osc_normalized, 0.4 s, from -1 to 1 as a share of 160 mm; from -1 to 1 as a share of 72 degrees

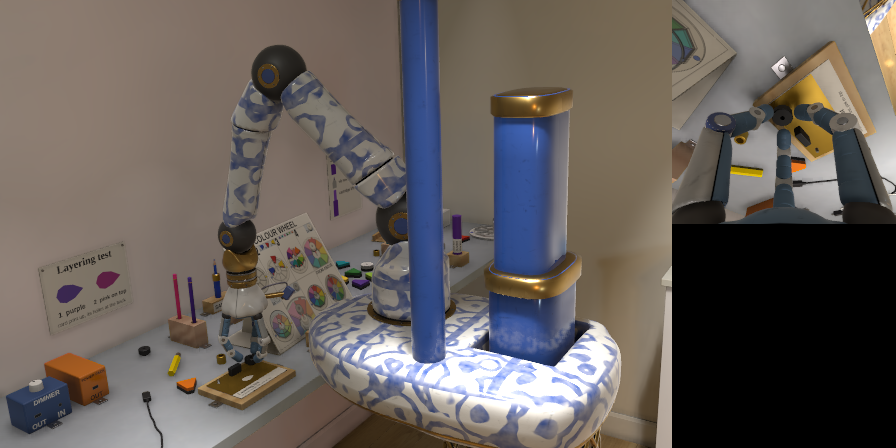R 388 94 44, -1 0 -100, -37 93 0, 29, tips 0 -23 147, 19 11 147, -19 11 147. Base. Camera -543 996 644, 59 -77 -26, -80 -59 -6

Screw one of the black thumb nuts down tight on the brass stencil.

[0.002, 0.001, -0.020, 0.000, -0.002, 0.634, 0.59, 0.000, 0.000, 0.000, 0.000, 0.000, 0.000, 0.000, 0.000, 0.000, 0.000, 0.000, 0.000]
